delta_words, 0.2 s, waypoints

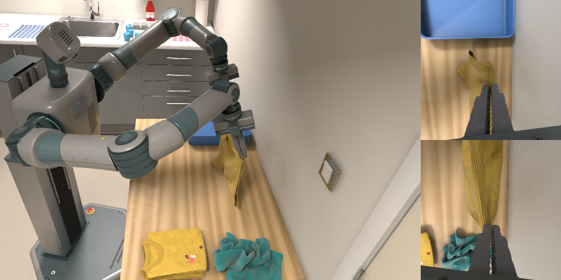R 173 691 839, 35 94 4, 94 -35 -3, 4. L 137 690 1183, 29 96 1, 93 -29 24, 5. Base. Camera 1798, 5 61 79, 100 -8 0

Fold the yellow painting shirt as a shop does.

R right 23 up 19 near 4 tipnear 2 ccw 5 tipright 3 close 1 L right 16 up 19 away 8 tipaway 2 cw 4 tipright 3 close 1
